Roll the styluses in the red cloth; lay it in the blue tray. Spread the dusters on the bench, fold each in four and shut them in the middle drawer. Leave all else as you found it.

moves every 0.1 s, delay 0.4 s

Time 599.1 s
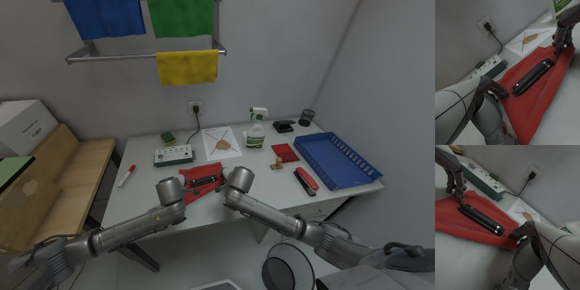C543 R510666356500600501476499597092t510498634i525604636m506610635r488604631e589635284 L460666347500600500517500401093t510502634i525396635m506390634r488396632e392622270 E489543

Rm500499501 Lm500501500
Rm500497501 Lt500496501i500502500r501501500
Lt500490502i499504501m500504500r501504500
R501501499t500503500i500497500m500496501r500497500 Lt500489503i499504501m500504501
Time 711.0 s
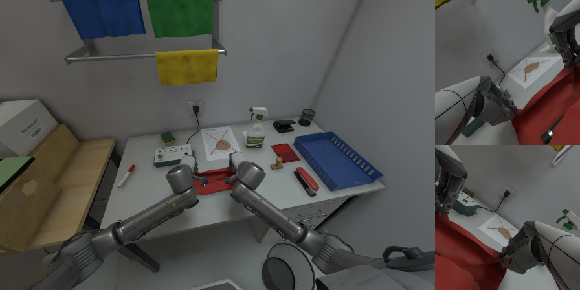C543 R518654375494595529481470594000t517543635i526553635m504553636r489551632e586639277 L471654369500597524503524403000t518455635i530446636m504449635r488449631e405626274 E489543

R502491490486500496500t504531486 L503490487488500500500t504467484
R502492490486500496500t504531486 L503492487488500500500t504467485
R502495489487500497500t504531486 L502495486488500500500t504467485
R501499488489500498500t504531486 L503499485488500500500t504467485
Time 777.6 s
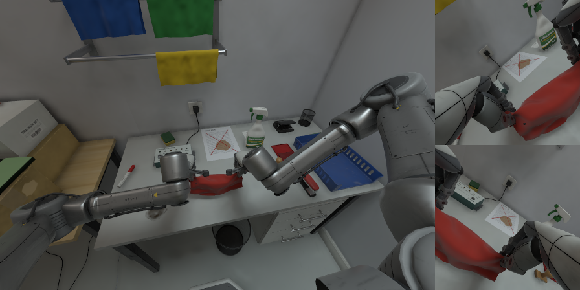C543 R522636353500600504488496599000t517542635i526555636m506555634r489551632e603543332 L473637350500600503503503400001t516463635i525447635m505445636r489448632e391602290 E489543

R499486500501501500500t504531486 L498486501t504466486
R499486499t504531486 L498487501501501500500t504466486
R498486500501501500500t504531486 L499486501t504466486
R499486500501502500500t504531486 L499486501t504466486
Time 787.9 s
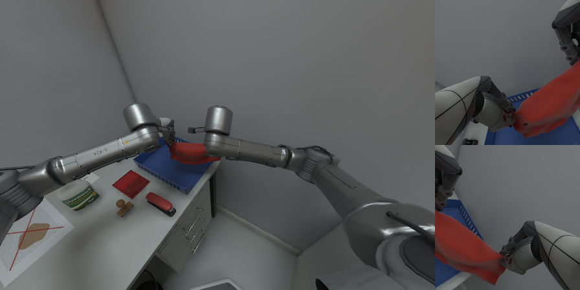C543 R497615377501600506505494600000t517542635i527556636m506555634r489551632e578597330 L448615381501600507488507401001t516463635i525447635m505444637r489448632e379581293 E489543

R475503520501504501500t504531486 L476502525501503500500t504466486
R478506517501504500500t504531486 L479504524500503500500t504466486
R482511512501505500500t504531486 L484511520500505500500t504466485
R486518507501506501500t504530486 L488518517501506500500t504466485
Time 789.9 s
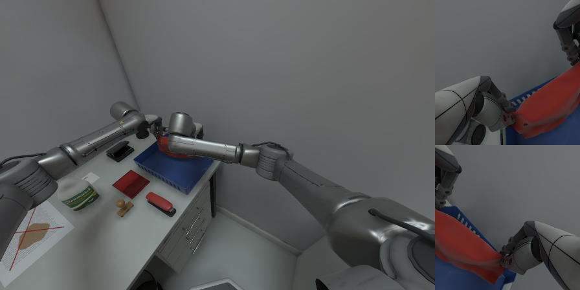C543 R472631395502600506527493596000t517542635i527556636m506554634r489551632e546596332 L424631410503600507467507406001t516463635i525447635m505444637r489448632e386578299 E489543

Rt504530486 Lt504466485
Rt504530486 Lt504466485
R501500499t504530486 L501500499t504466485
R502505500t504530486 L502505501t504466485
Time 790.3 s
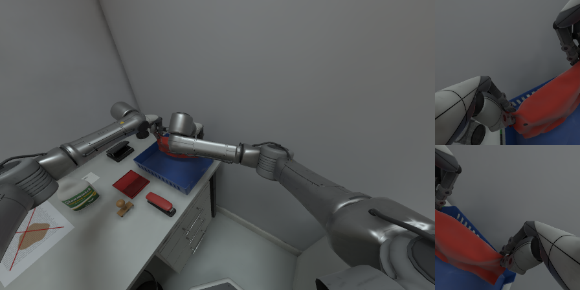C543 R472631395502600506527493596000t517542635i527556636m506554634r489551632e546596332 L425631410503600507467507406001t516463635i525447635m505444637r489448632e386578299 E489543

R502511501500501500500t504530486 L503510502500501500500t504466485
R503513501t504530486 L503512503t504466485
R502512501501501501500t504530486 L503512503500502501500t504466485
R502512501501502501500t504530486 L503513503t504466485
R502513501t504530486 L504512503t504466485
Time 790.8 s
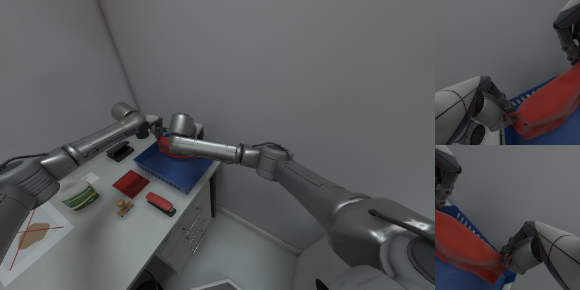C543 R472633395502600506527493596000t517542635i527556636m506554634r489551632e546596332 L425633411503600507467507406001t516463635i525447635m505444637r489448632e386579299 E489543

R502513501500501500500t504530486 L504512502500501500500t504466485
R502513500500501500500t504530486 L502512501t504466486m500513494
R501512498t504530486 L501513499501501500500t504466486
R500512496t504530486 L500513496t504466485
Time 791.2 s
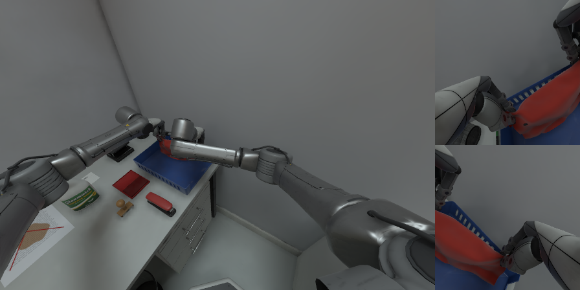C543 R473638396502600507529493595000t517542635i527556636m506554634r489551632e545599331 L426639412502600506465507407001t516463635i525447635m505444637r489448632e390581301 E489543

R500512495t504530486 L499512494t504466485
R499512494t504530486 L499511493500500500500t504466485
R498510492t504530486 L498509492t504466485
R497507491t504530486e497502498 L497507491t504466485e497502497
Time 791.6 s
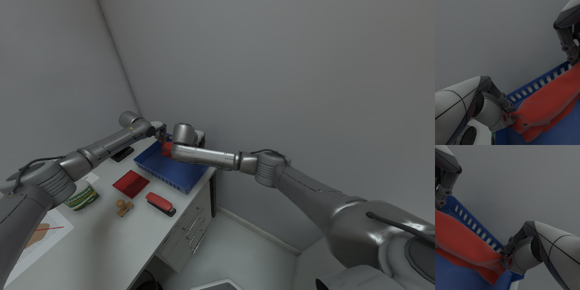C543 R473644396502600507530493595000t517542635i527556636m506554634r489551632e545601329 L426644413503600507463507407000t516463635i525447635m504445637r489448632e393583302 E489543

R496506490t504530486 L496506490t504466485
R496505490t504530486 L496505489t504466485
R496506489t504530486 L497506489t504466485
R497506490t504530486 L497505489t504466485
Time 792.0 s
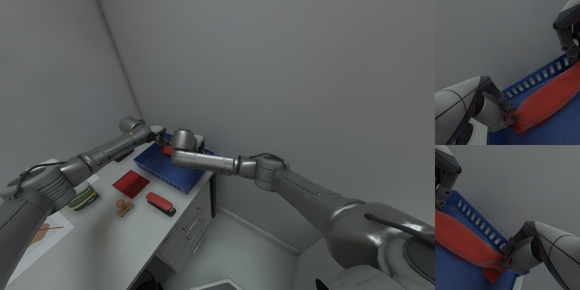C543 R472649394502600507530493595000t517542635i527556636m506554634r489551632e544604327 L425649411503600507463507407000t516463635i525447635m504445637r489448632e392586300 E489543

R497508489t504530486 L497507489t504466485
R496509488t504530486 L496509488t504466485
R496509488t504530486 L496509488t504466485
R496508489t504530486 L497508488t504466485
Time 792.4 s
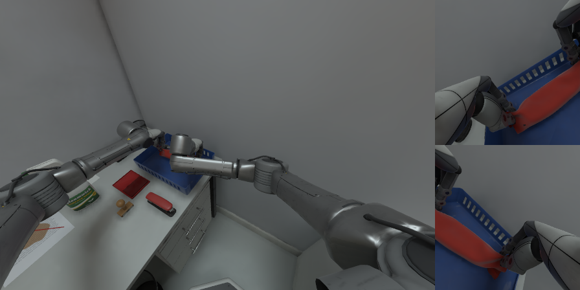C543 R470652390502600507530493595000t517542635i527556636m506554634r489551632e544605326 L423652407503600507464507407000t516463635i525447635m504445637r489448632e389588297 E489543

Rt504530486 L498504493t504466485
Rt504530486 Lt504466485
Rt504530486 Lt504466485
Rt504530486 L502498499t504466485
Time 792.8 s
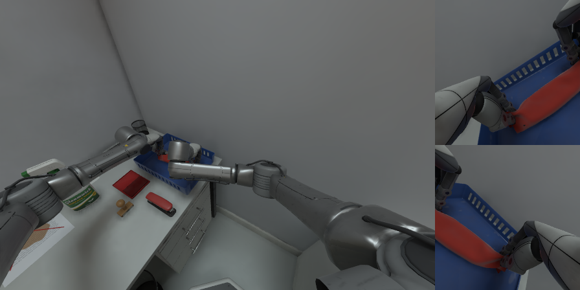C543 R468656386502600507530493595000t517542635i527556636m506554634r489551632e543608324 L421656403503600507464507407000t516463635i525447635m504445637r489448632e386590293 E489543

Rt504530486 Lt504466485
Rt504530486 Lt504466485
R501498498t504530486 L501498498t504466485
Rt504530486 Lt504466485
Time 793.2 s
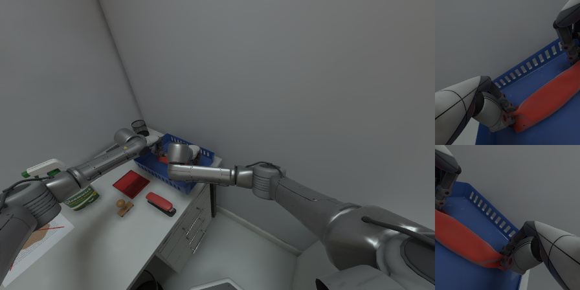C543 R468657385502600507530493595000t517542635i527556636m506554634r489551632e542609323 L421657402503600507464507407000t516463635i525447635m504445637r489448632e385591292 E489543

Rt504530486 Lt504466485
Rt504530486 L501498499t504466485
Rt504530486 Lt504466485
Rt504530486 Lt504466485
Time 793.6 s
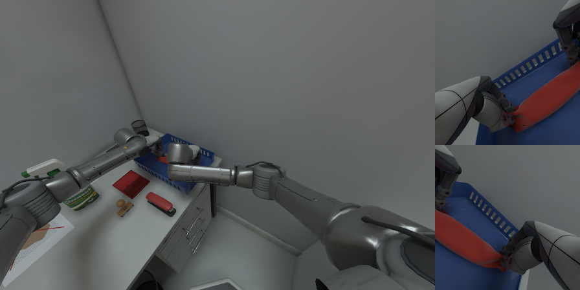C543 R468657385502600507530493595000t517542635i527556636m506554634r489551632e542609323 L421657401503600507463507407000t516463635i525447635m504445637r489448632e385591292 E489543

R501501498t504530486 L501500498t504466485
R501503498t504530486 L501503497t504466485
R500505497t504530486 L501505496t504466485
R500505497t504530486 L500505497t504466485
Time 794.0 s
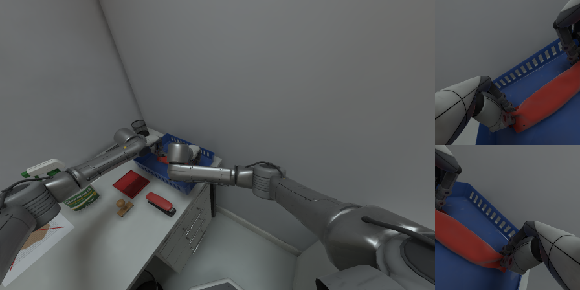C543 R468657385502600507530493595000t517542635i527556636m506554634r489551632e542609323 L421657401503600507463507407000t516463635i525447635m504445637r489448632e385591292 E489543

R500505496t504530486 L500505497t504466485
R500505497t504530486 L501505497t504466485
R500504497t504530486 L501503497t504466485
Rt504530486 Lt504466485
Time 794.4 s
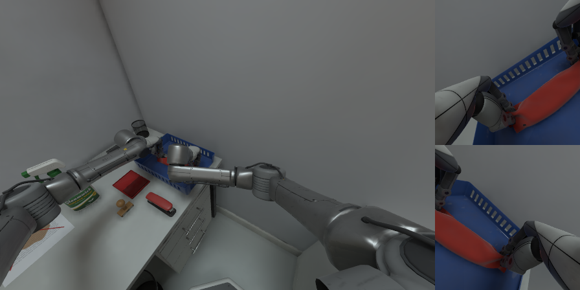C543 R468658384502600507530493595000t517542635i527556636m506554634r489551632e542610323 L421658401503600507463507407000t516463635i525447635m504445637r489448632e385592291 E489543

Rt504530486 Lt504466485
Rt504530486 Lt504466485
Rt504530486 Lt504466485
Rt502524489i495486494m500497498r500504500 Lt503473489i496512494m501507495r499496500
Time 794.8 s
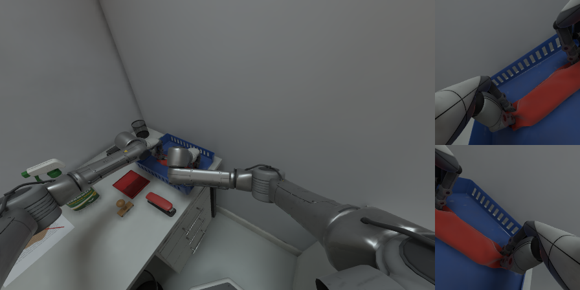C543 R467661383502600507530493595000t517542635i527556636m506554634r489551632e542611322 L420660400503600507463507407000t516463635i525447635m504445637r489448632e385593291 E489543

Rt500505496i498502499m500509500r500514501 Lt500492496i500495500m502493498r499485501
Rt497485500i499517500m500520502r500526502 Lt498510499i501478501m502482499r500474502
Rt497480500i500520500m500517501r500518500 Lt497516500i501481500m501480499r500482500
Rt497479501i499517500m500515501 Lt497518500i500483499m501483499r501493498
Rt498491500i499509499r500505498 Lt499508500i500492499m500492500r500496498
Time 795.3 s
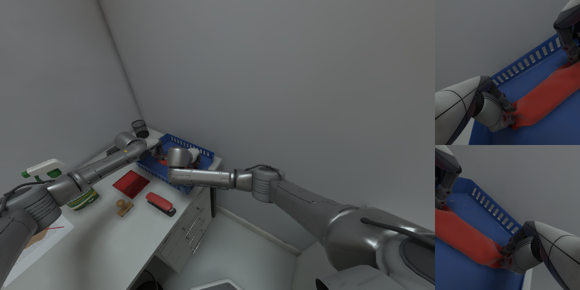C543 R467661383502600507530493595000t517543634i526557636m506555634r489553632e542611322 L420660400503600507463507407001t516462635i524446636m505444637r489446632e385593291 E489543

Ri499502499 Li500496500m500498500
Rt500501500 Lt500499500r500496500
hold
hold
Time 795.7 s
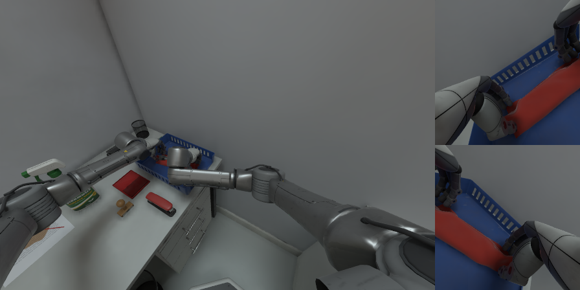C543 R467661383502600507530493595036t514524634i525577636m506576635r489574632e542611322 L420660400503600507463507407037t514477634i525425635m507422635r489426631e385593291 E489543

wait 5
R502490499t500498500i500502500m500502500r500502500 L500490499t500502500i500498500m500498500r500498500
R503481499e503492507 L499481499
R504475499 L499475500m500499500
R505474498 L499474499
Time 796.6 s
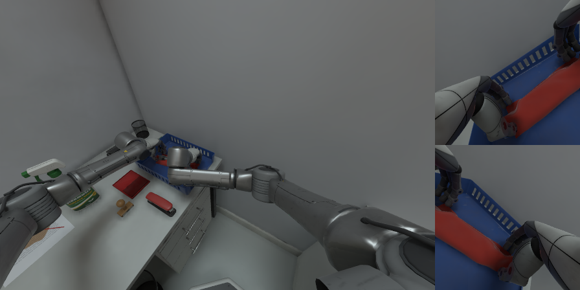C543 R467661383502600507530493595038t514524634i525578635m506578635r489578631e542611322 L420660400503600507463507407038t514476634i525422636m506422635r489422631e385593291 E489543

R506469496500498500500 L501468495500499500500
R508464493500497500500 L503463489499497500500
R510460492500497500500e511488510 L504459486500496500500e485483495
R510459491499497500500e510486510 L505459486500496500500
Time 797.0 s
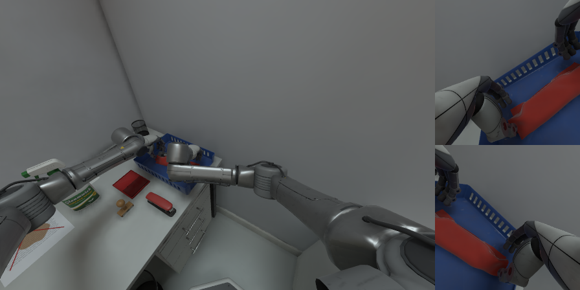C543 R468653383502600507530493595041t514522634i525579635m506580636r489580631e543609324 L420654400503600507463507407042t514478634i525420636m506420635r489420631e383591290 E489543

R510459492499496499500e509486510 L505459486499497500500
R510460492499496499500e508487509 L505460487499497500500
R510460493500496499500e507486509 L504460487500496500500
R509462493500497500500e506486509 L504462487500496500500
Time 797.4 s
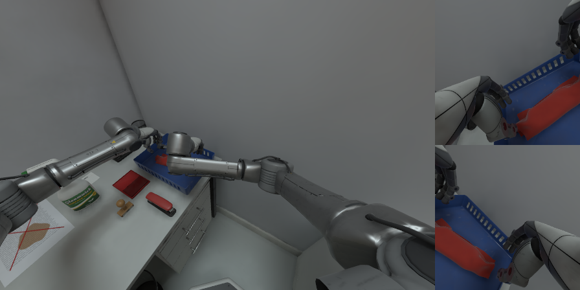C543 R471639381501600507527492596042t514522634i525580635m506580636r489580631e548606327 L421639396502600507467508406042t514478634i525420636m506420635r489420631e377585288 E489543

R506475495 L503474491
R503490497 L502489496
hold
hold
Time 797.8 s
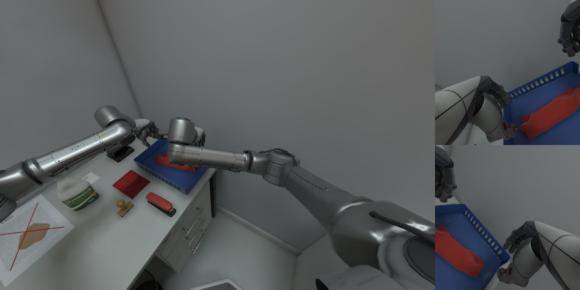C543 R475623378502600507521492597042t514522634i525580635m506580636r489580631e552601330 L422623391502600508472508404042t514478634i525420636m506420635r489420631e371578285 E489543

hold
hold
R507499496500499500500 L502494495501495495500t501497500i500504500m500503500r500503500
R513501493501498499500 L503489491502490491500t500496500i500503500m500501500r500504500
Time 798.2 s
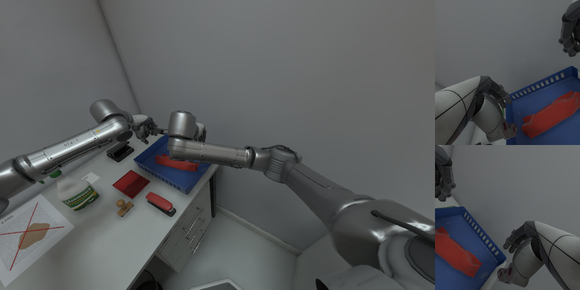C543 R476619377501600507521493598042t514522634i525580635m506580636r489580631e553598332 L422618390502600507473507404042t514478634i525420636m506420635r489420631e370575285 E489543

R517502491502498499500 L503486489504488489500t501488498i499507498m500503499
R517502490501498499500 L503487489504488489500t500499500i500502500m500502500
R517501491501498499500 L504488489503487489500t500497500i500504500
R517501491501498499500 L504488490503487489500t500492499i500506500m500503500
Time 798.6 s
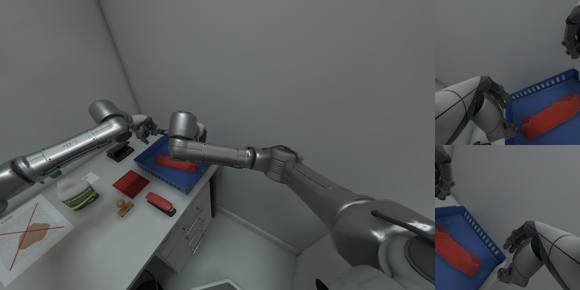C543 R477619376502600507520493598042t514522634i525580635m506580636r489580631e553598332 L423617389506600508478509403039t514477634i525422636m506422635r489422631e369576284 E489543

R517502491501498499500 L504487490504487489500t500501500i500499500m500500501
R517502491501498499500 L504487489504488489500t499505500
R516502491501498499500 L504488488503488489500t499507501m500499500
R516501492501498499500 L504488489503488489500i500498500
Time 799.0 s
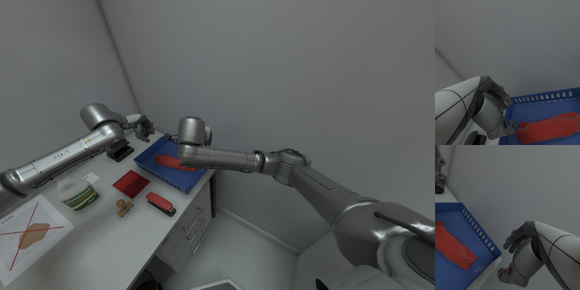C543 R484620373503600509517490598042t514522634i525580635m506580636r489580631e560601330 L424612385519597515498516401030t515472634i525427635m506424635r489424631e366581279 E489543

R516502491501498498500 L504488490504488489500
R516502491501498498500e517499497 L504488490504488489500
R516501491501498499500 L504488489503487488500
R516501491501498499500 L505488488503487488500
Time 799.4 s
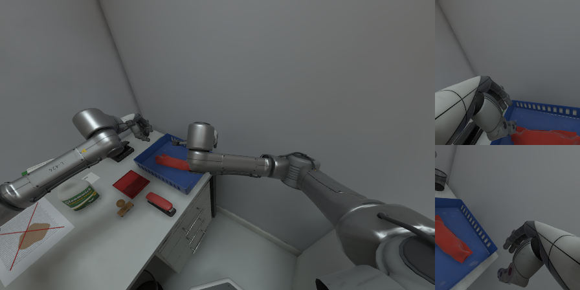C543 R490621370504599511513488598042t514522634i525580635m506580636r489580631e567603329 L426607381531592525518520404033t515474634i525425635m506424635r489424631e366587273 E489543

R517502491501498499500 L505488488504488489500
R517502491501498499500t500498500i500502500m500501500r500502500 L505488489504488490500
R520505490502498499500m500502500 L505490489503487489500
R524508490502497498500 L505490490503487489500
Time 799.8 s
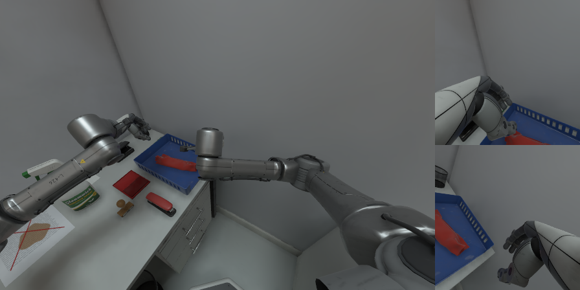C543 R496622366505599513510486599042t514522634i525580635m506580636r489580631e574603327 L427602378540584535538520410034t515474634i525424635m506424635r489424631e367595269 E489543

R526510490502497498500 L505491489503488489500
R527511489502497498500e531499488 L505491489504488489500e513517499
R527511489501497499500 L505492489504488489500
R526510490501497499500 L505491489504488489500
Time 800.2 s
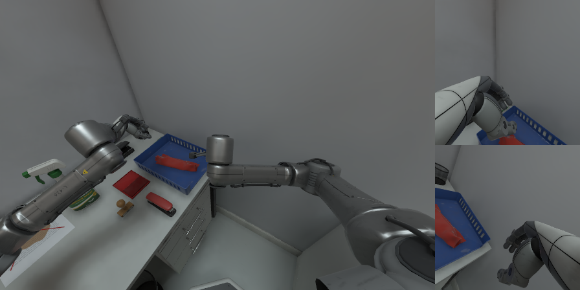C543 R504624363506599516507484598044t514520634i525581635m506581636r489582631e582605324 L429598374546575547557516419034t515474634i525424635m506424635r489424631e371603267 E489543

R526510489502497498500 L506491489503487489500
R527510489502497498500 L506491489503487489500
R526510489502497499500 L506492490503488489500
R526511490502497499500e530492482 L506492490503488489500
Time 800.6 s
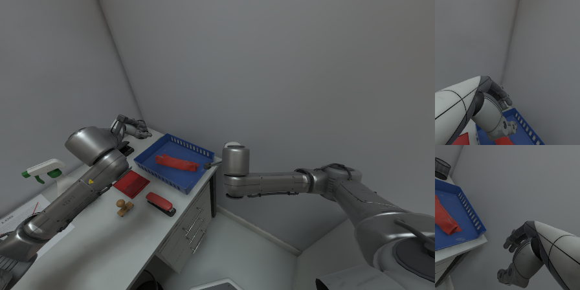C543 R514628359508598518502481598045t514520634i525582635m506582636r489582631e594604319 L430593370548565559572510431034t515474634i525424635m506424635r489424631e376610265 E489543

R526510489502497498500 L505492489503487490500
R526510490502497498500 L505491489504487490500
R526510489502497498500 L506491489504487489500e523511508
R526510489502497499500 L506491490503488489500
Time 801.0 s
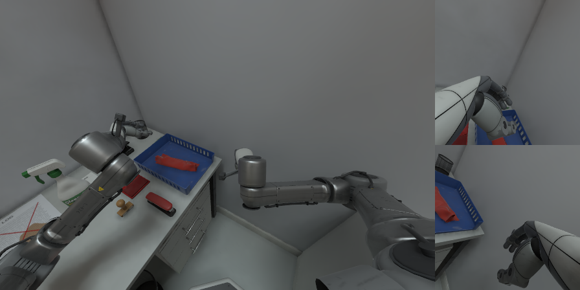C543 R525632355509597522497478598045t514520634i525582635m506582636r489582631e606604311 L432589367546554570584500445034t515474634i525424635m506424635r489424631e384618266 E489543

R526511489502497499500 L506491490503488489500
R524510490501497499500 L506492491503488490500
R515506493 L505495494502492494500
R506501497 L502497497
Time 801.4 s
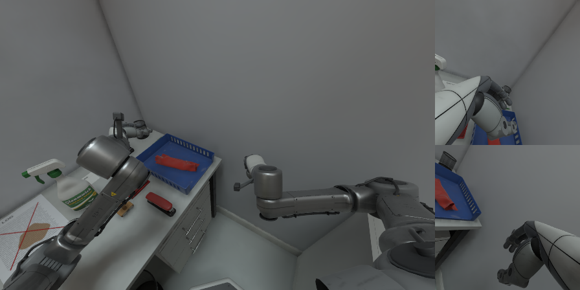C543 R535637351511596525492476597045t514520634i525582635m506582636r489582631e618600303 L433586363539544581592489461034t515474634i525424635m506424635r489424631e393623268 E489543

hold
hold
hold
hold
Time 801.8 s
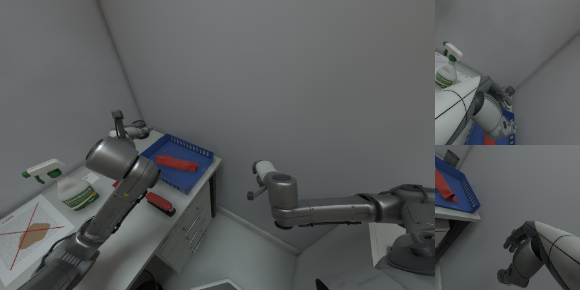C543 R543640349510596527489474596045t514520634i525582635m506582636r489582631e627596295 L435583360533537587594479473034t515474634i525424635m506424635r489424631e402627272 E489543

R499500499 L500500499
hold
hold
L499499499
